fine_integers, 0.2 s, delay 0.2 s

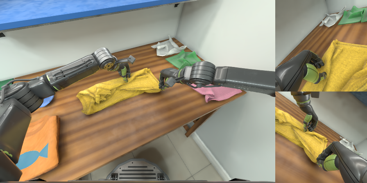R 474 -121 49, 6 14 -99, 90 42 11, 0, tips 14 41 124, 22 50 126, 5 50 126, -13 47 122, -28 48 109. L 566 57 20, -6 -20 -98, -99 16 3, 20, tips 15 -29 125, 21 -64 125, 4 -64 126, -12 -65 121, -28 -67 110. Base. Head 0 52. Camera 97 -1 488, 62 0 -78, 0 -100 0
47433,-12092,4914,-16603,-26211,-2375,0,1441,4086,12444,2150,4984,12552,460,5002,12614,-1273,4658,12181,-2794,4843,10949,56601,5724,2026,19168,-22537,1658,1998,1496,-2937,12477,2117,-6428,12531,396,-6441,12555,-1239,-6460,12149,-2769,-6676,10960,0,0,0,-9,8992

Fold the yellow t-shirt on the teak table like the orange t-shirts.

45647,-12683,3960,-16643,-26315,-2739,0,2113,8180,9998,1832,2610,11288,503,3666,11851,-1271,4729,12179,-2785,4839,10949,56578,5690,1803,19143,-22520,1643,2240,1434,-2950,12436,2117,-6358,12522,374,-6823,12638,-1239,-6436,12146,-2760,-6660,10958,11,14,-5,14,8987
